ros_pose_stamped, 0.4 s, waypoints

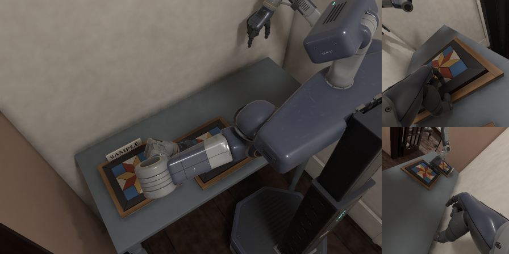R 534 -169 273, 0 0 -100, -4 100 0, 53, tips 15 0 124, 15 93 126, 6 43 74, -10 40 66, -22 39 60. L 317 311 19, 0 -10 -99, -2 99 -10, 14, tips 18 -27 107, 18 -66 108, 6 -45 62, -10 -42 56, -22 -42 51. Base. Camera -273 571 1133, 54 -25 -81, -51 -86 -8
right_pose: {position: {x: 0.5339, y: -0.1694, z: 0.2726}, orientation: {x: -0.022, y: 1.000, z: 0.001, w: 0.001}}
right_gripper: {position: 0.0531}
right_thumb: {thumb_x: 0.0152, thumb_y: -0.0001, thumb_z: 0.1245}
right_index: {index_x: 0.0148, index_y: 0.0928, index_z: 0.1256}
right_middle: {middle_x: 0.0061, middle_y: 0.0433, middle_z: 0.0740}
right_ring: {ring_x: -0.0098, ring_y: 0.0403, ring_z: 0.0658}
right_little: {little_x: -0.0216, little_y: 0.0391, little_z: 0.0596}
left_pose: {position: {x: 0.3171, y: 0.3107, z: 0.0186}, orientation: {x: -0.008, y: 0.999, z: -0.051, w: 0.000}}
left_gripper: {position: 0.0137}
left_thumb: {thumb_x: 0.0176, thumb_y: -0.0268, thumb_z: 0.1068}
left_index: {index_x: 0.0184, index_y: -0.0661, index_z: 0.1082}
left_middle: {middle_x: 0.0064, middle_y: -0.0448, middle_z: 0.0625}
left_ring: {ring_x: -0.0104, ring_y: -0.0421, ring_z: 0.0560}
left_little: {little_x: -0.0220, little_y: -0.0420, little_z: 0.0507}
base: {forward: 0.0000, left: 0.0000, turn_left: 0.000}

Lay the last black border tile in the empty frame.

right_pose: {position: {x: 0.5341, y: -0.1692, z: 0.2729}, orientation: {x: -0.022, y: 1.000, z: 0.002, w: 0.001}}
right_gripper: {position: 0.0526}
right_thumb: {thumb_x: 0.0158, thumb_y: 0.0001, thumb_z: 0.1243}
right_middle: {middle_x: 0.0061, middle_y: 0.0438, middle_z: 0.0735}
right_ring: {ring_x: -0.0098, ring_y: 0.0402, ring_z: 0.0659}
right_little: {little_x: -0.0214, little_y: 0.0391, little_z: 0.0597}
left_pose: {position: {x: 0.3172, y: 0.3106, z: 0.0169}, orientation: {x: -0.008, y: 0.999, z: -0.051, w: 0.000}}
left_gripper: {position: 0.0127}
left_thumb: {thumb_x: 0.0177, thumb_y: -0.0258, thumb_z: 0.1068}
left_index: {index_x: 0.0182, index_y: -0.0671, index_z: 0.1081}
left_middle: {middle_x: 0.0064, middle_y: -0.0448, middle_z: 0.0624}
left_ring: {ring_x: -0.0103, ring_y: -0.0412, ring_z: 0.0560}
left_little: {little_x: -0.0216, little_y: -0.0420, little_z: 0.0505}
base: {forward: 0.0000, left: 0.0001, turn_left: 0.000}
